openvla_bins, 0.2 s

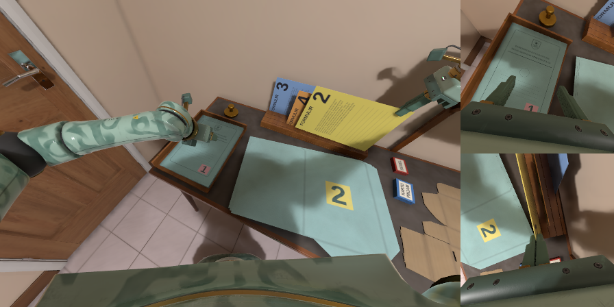R 546 -135 489, -25 44 86, 46 -73 51, 0. L -98 -66 556, 18 3 98, 96 23 -18, 81. Base. Head -3 54. Camera 572, 0 -58 -81

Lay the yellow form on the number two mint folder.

96 121 115 142 104 145 0 128 128 128 128 128 128 188 128 128 128 128 128
